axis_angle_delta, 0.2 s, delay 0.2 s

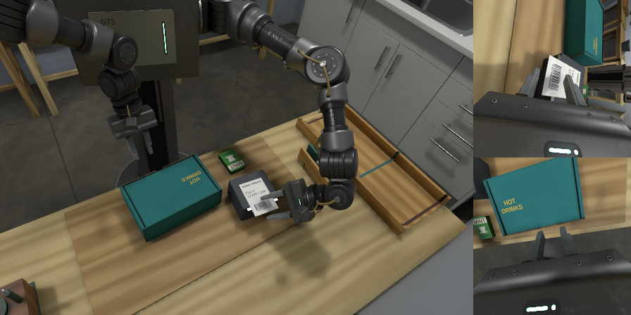R 380 -30 180, 30 10 -95, 33 -95 1, 30. L 576 293 93, -31 -70 -64, -83 -14 54, 48. Base. Camera 970 20 871, -59 23 -78, 26 96 9

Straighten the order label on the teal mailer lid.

right position: 0.0 0.0 0.0
left position: 0.0 0.0 0.1; gripper: 0.0
base: 0.0 0.0 0.0
